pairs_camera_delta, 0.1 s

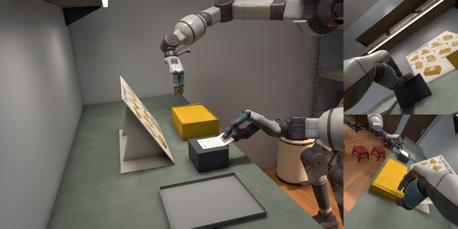R 35 -121 1375, 6 95 32, 10 31 -94, 25, tips 21 36 153, 30 81 155, 6 81 154. L 201 79 958, -83 56 -1, 52 77 38, 0, tips 22 -50 153, 25 -67 155, 9 -54 93. Base. Camera 489, -8 -94 -32

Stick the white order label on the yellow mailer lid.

R: position x=+0 y=+0 z=+0 grip=+1 thumb thumb_x=+0 thumb_y=+0 thumb_z=+0 index index_x=+0 index_y=+0 index_z=+0 middle middle_x=+0 middle_y=+0 middle_z=+0 | L: position x=+0 y=+0 z=+0 thumb thumb_x=+4 thumb_y=-31 thumb_z=-15 index index_x=+5 index_y=+30 index_z=-15 middle middle_x=+0 middle_y=+0 middle_z=-3 | base forward=+0 left=+0 turn_left=+0.0
